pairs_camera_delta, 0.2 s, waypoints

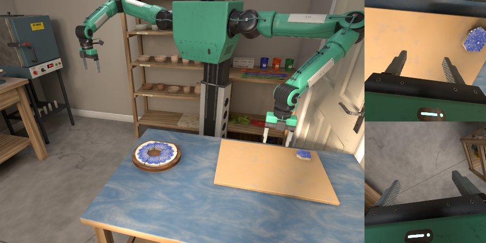R -548 -316 1350, 1 88 48, 83 27 -50, 110. L 391 83 932, 1 88 48, 94 16 -30, 76. Base. Camera 611, -1 -88 -48

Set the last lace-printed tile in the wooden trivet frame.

R: position x=+0 y=+0 z=+0 | L: position x=+62 y=+3 z=+0 rotation rx=+0.0 ry=+1.3 rz=+0.7 | base forward=+0 left=+0 turn_left=+0.0
